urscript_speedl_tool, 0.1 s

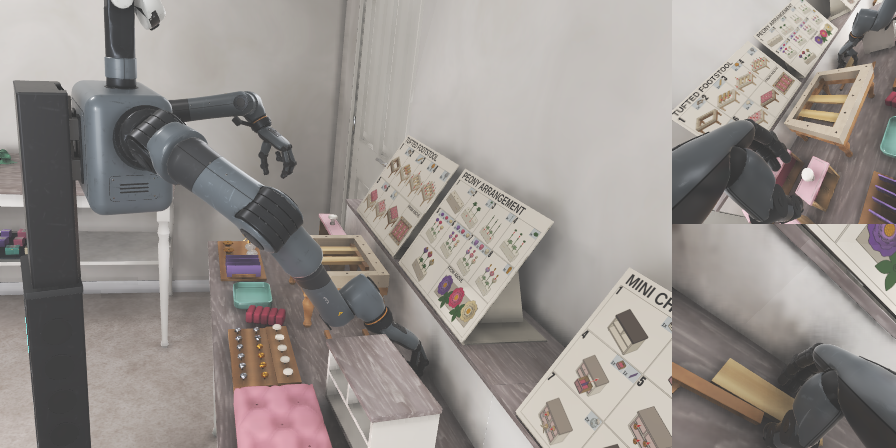R 203 743 1210, 1 100 -2, 100 -1 9, 50, tips 17 14 124, 27 80 125, 6 80 124, -13 40 67. L -150 455 1825, 0 100 -1, -95 0 31, 42, tips 17 -17 123, 26 -76 125, 6 -76 124, -13 -41 66. Base. Camera 759, 3 32 95, 100 -8 0

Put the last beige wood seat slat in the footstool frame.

speedl(in_tool([0.000, 0.000, 0.000, 0.00, 0.00, 0.00]), a=5) # right
rq_move(139) # right
set_thumb([-0.002, 0.045, 0.001]) # right
set_index([-0.001, -0.052, 0.000]) # right
set_middle([0.000, -0.046, 0.000]) # right
set_ring([0.000, 0.000, 0.000]) # right
speedl(in_tool([0.000, 0.000, 0.000, 0.00, 0.00, 0.00]), a=5) # left
rq_move(144) # left
set_thumb([0.000, 0.000, 0.000]) # left
set_index([0.000, 0.000, 0.000]) # left
set_middle([0.000, 0.000, 0.000]) # left
set_ring([0.000, 0.000, 0.000]) # left
set_base([0.000, 0.000, 0.00])
